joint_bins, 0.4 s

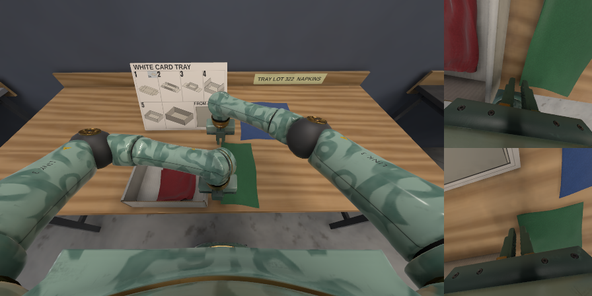R joints 75 -3 -85 46 99 -95 79, 551 7 42, 0 1 -100, -1 -100 -1, 10. L joints 71 16 -98 114 95 -105 132, 309 13 48, -1 0 -100, -3 -100 0, 14. Torso joints 343. Base. Head 0 54. Camera 137 1 570, 58 0 -81, 0 -100 0

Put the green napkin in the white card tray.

138 166 121 179 135 125 143 23 136 125 137 120 142 123 75 81 129 128 128 128 128 128
